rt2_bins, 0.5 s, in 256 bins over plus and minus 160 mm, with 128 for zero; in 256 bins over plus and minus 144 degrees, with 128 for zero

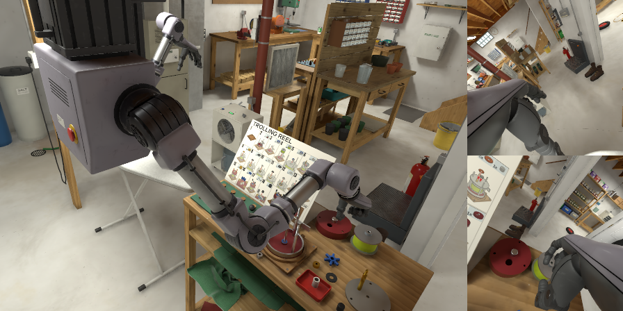R 570 -486 135, -1 0 -100, 98 -22 -1, 15, tips 15 25 108, 23 68 110, 5 43 74, -11 40 66, -27 38 60. L 592 425 415, 0 0 -100, -100 0 0, 96, tips 15 12 123, 26 -105 124, 5 -106 125, -16 -106 122, -40 -102 103. Base. Camera -272 -761 805, 62 60 -51, 73 -68 7

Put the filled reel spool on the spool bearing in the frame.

0 184 83 106 128 127 115 214 128 128 128 128 128 128 128 128 128 128 128 128 128 128 128 128 128 128 128 128 128 0 128 128 128 128 128 128 128 128 128 128 128 128 128 128 128 128 128 128
